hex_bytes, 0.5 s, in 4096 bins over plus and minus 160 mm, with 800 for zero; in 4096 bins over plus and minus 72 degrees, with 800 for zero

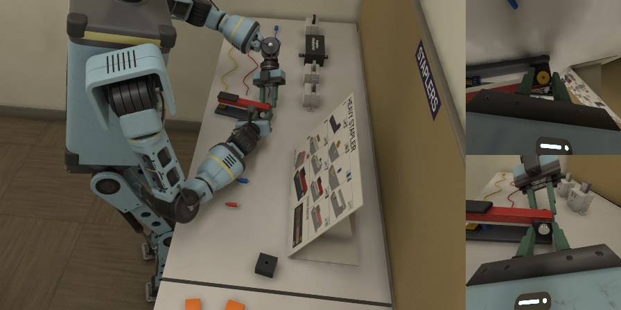R 102 1040 1199, 34 26 90, 92 -29 -27, 34. L 128 1041 1265, -5 61 -79, 87 -37 -34, 34. Base. Camera 1087, 0 72 70, 100 0 0

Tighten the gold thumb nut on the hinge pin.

7FE8048037F67FA319B047FD804801A2580758DB01800800800
